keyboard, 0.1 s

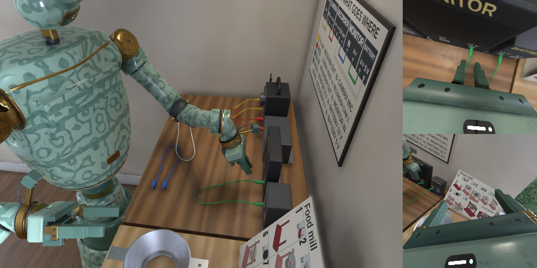R -199 465 324, 99 9 4, 9 -62 -78, 110. L 139 685 674, 46 88 -8, -16 -1 -99, 20. Base. Camera 1632, -2 62 79, 100 3 0

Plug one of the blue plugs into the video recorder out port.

R> a1 r5 L> r5
